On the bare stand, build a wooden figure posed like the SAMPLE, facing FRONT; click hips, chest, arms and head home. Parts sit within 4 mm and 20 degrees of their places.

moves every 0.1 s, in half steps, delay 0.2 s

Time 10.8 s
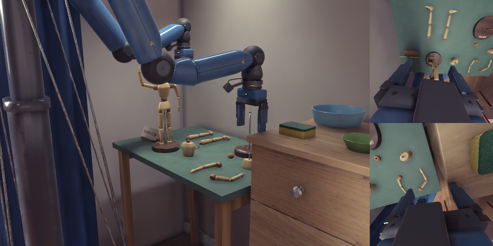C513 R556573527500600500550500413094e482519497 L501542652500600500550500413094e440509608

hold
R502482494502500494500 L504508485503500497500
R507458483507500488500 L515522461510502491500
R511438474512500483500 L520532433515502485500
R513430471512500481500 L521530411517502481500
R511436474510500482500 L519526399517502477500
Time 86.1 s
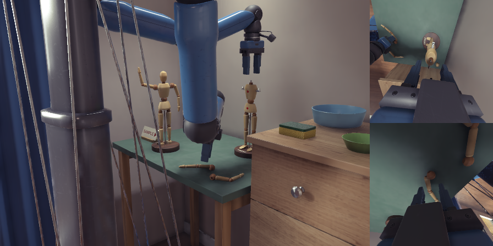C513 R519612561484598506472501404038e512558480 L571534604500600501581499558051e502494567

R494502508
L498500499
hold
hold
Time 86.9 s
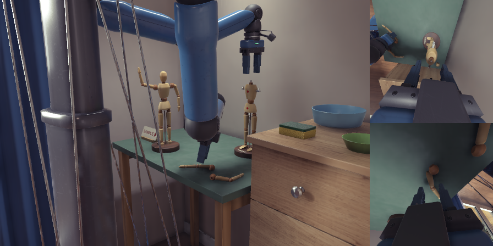C513 R516616563479597506470499404038e512557481 L571534604500600501581499558051e502494567

R497512501
R497508501
hold
hold
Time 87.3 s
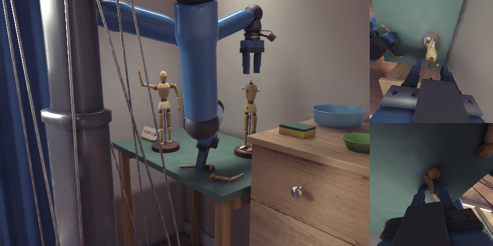C513 R515620563478597506470499404037e512557482 L571534604500600501581499558051e502494567

hold
hold
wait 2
R500480500
R503458503502500496500
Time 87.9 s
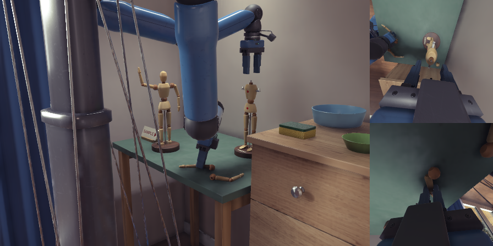C513 R515620563478597506470499404013e512557482 L571534604500600501581499558051e502494567

R514444517506496485500
R527436533511490474500
R536434548515486465500
R544436556517484461500
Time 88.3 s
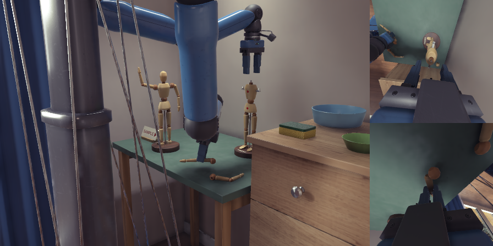C513 R517611566486599509473505404013e512557483 L571534604500600501581499558051e502494567

R545436558519484460500
R545434558520484459500
R545434558519484456500
R545434558518484458500
